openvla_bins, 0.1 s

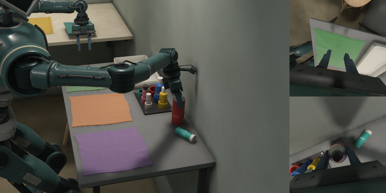R 141 18 1646, 25 83 50, 9 49 -87, 51. L -308 -247 2052, 4 96 27, 97 -11 24, 42. Base. Camera 947, 2 -86 -50

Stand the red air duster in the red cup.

128 123 125 128 128 128 93 128 128 128 128 128 128 97 128 128 128
